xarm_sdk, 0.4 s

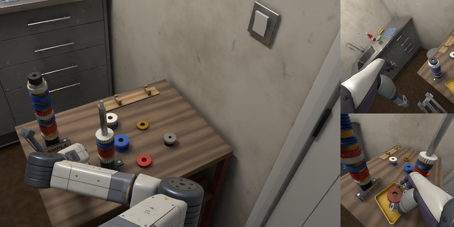R 558 -205 59, 44 24 -86, 48 -88 0, 30, tips 15 16 125, 15 76 126, 6 45 62, -10 42 56, -22 42 51. L 625 -8 417, 0 0 -100, -100 0 0, 96, tips 15 12 123, 21 -106 124, 4 -106 125, -13 -107 122, -28 -104 102. Base. Camera -76 -297 828, 69 -23 -68, -25 -97 7
right.set_servo_cartesian([558.5, -204.8, 58.6, 179.9, -30.2, 28.9])
right.set_gripper_position(266)
right.move_thumb(14.9, 15.6, 124.5)
right.move_index(14.8, 75.8, 125.6)
right.move_middle(6.3, 45.4, 62.4)
right.move_ring(-9.9, 42.1, 56.0)
right.move_little(-21.9, 41.9, 50.8)
left.set_servo_cartesian([625.0, -7.7, 417.4, 180.0, 0.0, -90.0])
left.set_gripper_position(850)
left.move_thumb(15.1, 12.0, 123.1)
left.move_index(21.1, -105.7, 124.2)
left.move_middle(4.0, -106.2, 125.3)
left.move_ring(-12.5, -106.9, 121.5)
left.move_little(-28.1, -104.4, 102.2)
base.move(0.0, 0.0, 0.0)

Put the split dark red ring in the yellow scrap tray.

right.set_servo_cartesian([559.0, -204.1, 31.9, 179.9, -30.2, 29.0])
right.set_gripper_position(133)
right.move_thumb(15.8, 34.1, 121.7)
right.move_index(17.0, 56.2, 121.7)
right.move_middle(6.3, 45.4, 62.3)
right.move_ring(-10.0, 42.7, 56.0)
right.move_little(-21.4, 41.5, 51.0)
left.set_servo_cartesian([624.9, -7.7, 417.4, 180.0, 0.0, -90.0])
base.move(-0.1, -0.1, 0.0)
